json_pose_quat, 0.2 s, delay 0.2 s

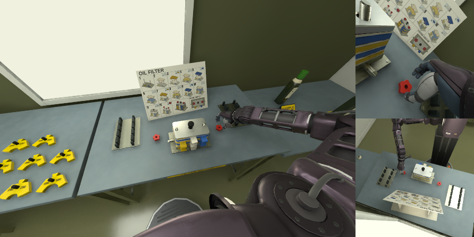R 424 -403 59, 0 0 -100, 100 -2 0, 45, tips 13 13 105, 19 71 106, 5 70 105, -8 34 55, -18 33 50. Base. Head -20 50. Camera 123 -30 600, 60 -22 -77, -34 -94 0
{"arm": {"position": [0.424, -0.403, 0.059], "rotation": [0.000, -0.714, -0.700, 0.001], "gripper": 0.045, "thumb": [0.013, 0.013, 0.105], "index": [0.019, 0.071, 0.106], "middle": [0.005, 0.070, 0.105], "ring": [-0.008, 0.034, 0.055], "little": [-0.018, 0.033, 0.050]}, "base": [0.000, 0.000, 0.000], "head": [-0.351, 0.873]}

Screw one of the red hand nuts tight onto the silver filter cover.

{"arm": {"position": [0.425, -0.403, 0.040], "rotation": [0.001, -0.808, -0.590, 0.001], "gripper": 0.050, "thumb": [0.013, 0.008, 0.105], "index": [0.020, 0.071, 0.106], "middle": [0.005, 0.071, 0.105], "ring": [-0.008, 0.034, 0.056]}}
